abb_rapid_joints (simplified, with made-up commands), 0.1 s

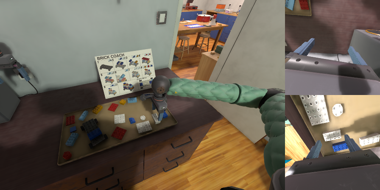R joints 63 54 -74 130 -106 95 -24, 570 -194 62, 0 0 -100, 99 12 0, 75. L joints 80 66 -67 96 -93 103 -151, 775 520 261, 0 0 -100, 0 100 0, 110. Torso joints 641. Camera 144 -15 608, 73 -16 -66, -21 -98 0
T_ROB_R: MoveAbsJ [62.8,54.4,-74.1,130.2,-106.5,94.5,-24.1], v10, fine, tool0;
T_ROB_R: g_MoveTo 75.5;
T_ROB_L: MoveAbsJ [79.9,65.7,-67.3,95.9,-93.1,103.4,-151.0], v10, fine, tool0;
T_ROB_L: g_MoveTo 110.0;
Set_torso [641.1];

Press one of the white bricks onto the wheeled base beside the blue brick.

T_ROB_R: MoveAbsJ [62.7,54.4,-74.1,130.2,-106.6,94.5,-24.2], v20, fine, tool0;
